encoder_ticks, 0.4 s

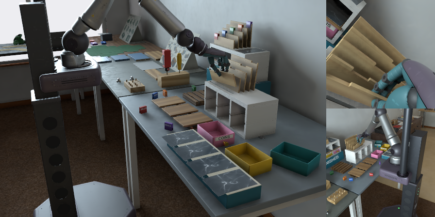R joints 24 42 -2 93 -46 -13 32, 660 -243 225, 27 -16 -95, 95 -14 29, 1, tips 14 36 125, 24 50 125, 6 54 125, -11 43 56, -22 42 51. Torso joints 716. Base. Camera -107 -1519 630, 33 87 -36, 93 -36 -3
2322,2525,2022,3110,1526,1897,2410,1,14,36,125,24,50,125,6,54,125,-11,43,56,-22,42,51,716,0,0,2048

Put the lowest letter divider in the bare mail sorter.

2316,2534,2016,3111,1525,1910,2410,0,18,53,119,21,41,121,6,49,123,-11,43,56,-21,42,51,716,0,0,2048
